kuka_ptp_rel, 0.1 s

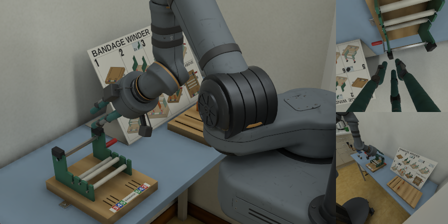R joints -57 83 45 136 -9 -60 -15, 604 23 161, 77 0 -64, -32 86 -38, 30. Torso joints 769. Base. Camera -183 723 766, 54 -68 -49, -78 -62 0

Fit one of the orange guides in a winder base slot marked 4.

; hold
